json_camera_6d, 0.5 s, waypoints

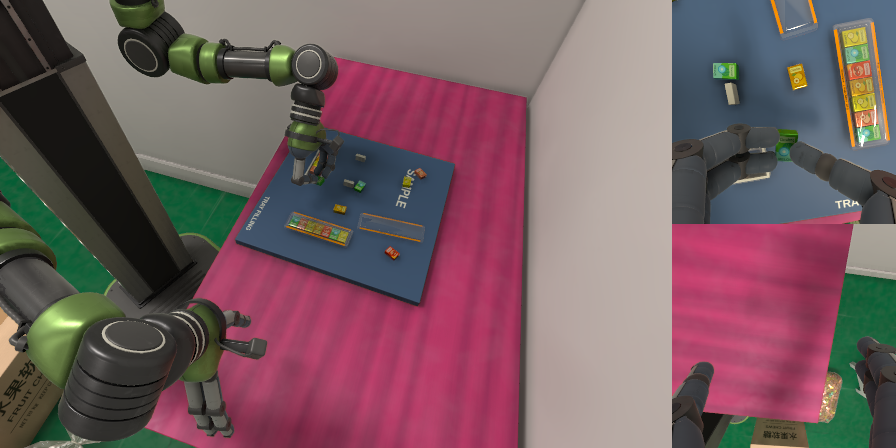R -147 206 541, 13 61 79, -8 80 -60, 126, tips 0 -75 146, 12 74 147, -12 74 147. L -39 -100 855, 18 66 73, -58 67 -46, 8, tips 0 13 129, 12 -12 130, -12 -12 130. Base. Camera 716, 4 -57 -82
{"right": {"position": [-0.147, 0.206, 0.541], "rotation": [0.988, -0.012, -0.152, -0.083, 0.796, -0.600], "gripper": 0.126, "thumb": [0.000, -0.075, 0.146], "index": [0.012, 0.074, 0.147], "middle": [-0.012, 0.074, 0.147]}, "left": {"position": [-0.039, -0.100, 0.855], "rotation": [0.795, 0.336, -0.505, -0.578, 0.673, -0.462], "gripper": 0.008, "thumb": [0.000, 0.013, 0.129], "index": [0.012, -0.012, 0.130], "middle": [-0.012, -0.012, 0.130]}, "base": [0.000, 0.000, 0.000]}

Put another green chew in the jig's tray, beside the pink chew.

{"right": {"position": [-0.146, 0.207, 0.542], "rotation": [0.989, -0.010, -0.150, -0.083, 0.796, -0.600], "gripper": 0.126, "thumb": [0.000, -0.075, 0.146], "index": [0.012, 0.074, 0.147], "middle": [-0.012, 0.074, 0.147]}, "left": {"position": [-0.052, -0.129, 0.904], "rotation": [0.935, 0.308, -0.173, -0.352, 0.761, -0.546], "gripper": 0.000, "thumb": [0.000, 0.008, 0.126], "index": [0.012, -0.009, 0.129], "middle": [-0.012, -0.009, 0.129]}, "base": [0.000, 0.000, 0.000]}
